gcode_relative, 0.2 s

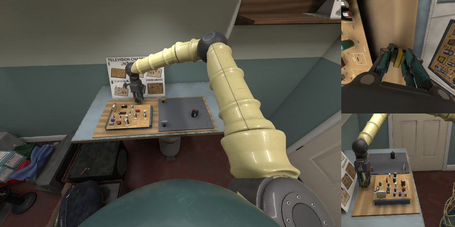R 879 -124 40, 0 1 -100, 79 -62 -1, 29. Camera 124 -35 628, 63 -29 -72, -42 -91 0

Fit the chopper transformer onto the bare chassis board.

G91 G1 X0.0 Y0.0 Z0.0 A0.0 B0.0 C0.0 S0.6
